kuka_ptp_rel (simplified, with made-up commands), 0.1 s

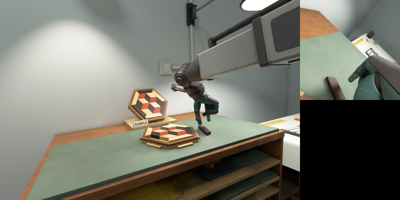R joints 7 80 143 -41 -78 93, 671 -199 894, 1 -5 -100, -4 -100 5, 22, tips 15 19 122, 15 76 123, 6 36 87, -9 31 79, -18 32 70. Torso joints 700. Base. Camera 269 353 1077, 82 -56 -13, -57 -82 -6

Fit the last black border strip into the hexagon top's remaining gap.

PTP_REL {A1 0.18, A2 0.07, A3 17.2, A4 1.24, A5 -4.74, A6 5.10}
GRIP(21.9)
